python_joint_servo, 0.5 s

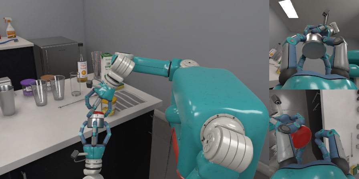R joints 91 29 -58 110 -116 102 4, 447 -9 216, 54 8 -84, 1 -100 -10, 49, tips 0 -50 123, 12 0 116, 0 12 116, -45 0 123. L joints 19 0 -17 81 -27 69 -112, 426 37 179, 4 -55 83, -13 82 55, 55, tips 0 33 123, 34 0 123, 0 -35 123, -34 0 123. Torso joints 463. Camera 255 775 647, 3 -92 -39, -100 -5 3
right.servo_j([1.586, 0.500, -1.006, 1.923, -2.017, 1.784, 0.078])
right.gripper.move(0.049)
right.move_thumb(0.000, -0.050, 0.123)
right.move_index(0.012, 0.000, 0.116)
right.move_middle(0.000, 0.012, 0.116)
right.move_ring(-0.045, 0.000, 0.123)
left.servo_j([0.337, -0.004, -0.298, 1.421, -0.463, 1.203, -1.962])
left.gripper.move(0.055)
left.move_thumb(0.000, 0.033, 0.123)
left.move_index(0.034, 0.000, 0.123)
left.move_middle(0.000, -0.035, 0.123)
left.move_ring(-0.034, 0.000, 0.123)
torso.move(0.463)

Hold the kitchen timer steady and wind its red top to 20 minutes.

right.servo_j([1.793, 0.502, -1.184, 1.699, -1.660, 1.730, 0.312])
right.gripper.move(0.033)
right.move_thumb(0.001, -0.021, 0.118)
right.move_ring(-0.012, -0.010, 0.114)
left.servo_j([0.336, -0.003, -0.299, 1.429, -0.465, 1.199, -1.961])
left.gripper.move(0.040)
left.move_thumb(0.000, 0.006, 0.110)
left.move_index(-0.005, -0.001, 0.102)
left.move_middle(0.000, 0.004, 0.102)
left.move_ring(0.004, -0.001, 0.102)
torso.move(0.461)
